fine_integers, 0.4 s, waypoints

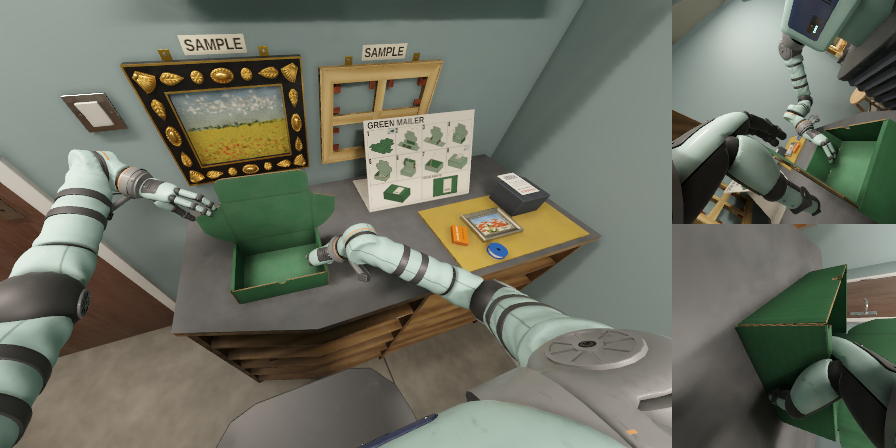R 464 -107 16, 53 -14 -84, 13 99 -8, 3, tips 11 29 103, 19 45 103, 3 46 102. L 540 151 198, -11 -55 -83, 49 69 -53, 74, tips 12 4 105, 18 -82 105, 3 -83 105. Base. Head -18 44. Camera 106 -27 567, 64 -22 -74, -31 -95 2
46378,-10678,1615,1425,25638,-1514,350,1066,2926,10256,1893,4457,10256,322,4615,10178,54013,15105,19839,8087,28434,-9089,7410,1245,400,10472,1785,-8209,10534,303,-8331,10493,0,0,0,-3126,7635

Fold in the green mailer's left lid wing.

46270,-10645,417,1482,25567,-1591,49,1681,5764,8768,1623,3017,9504,356,4189,9963,53936,14283,18298,8097,28439,-9120,7328,1253,394,10474,1783,-8069,10532,300,-8170,10494,-17,30,2,-3081,7643
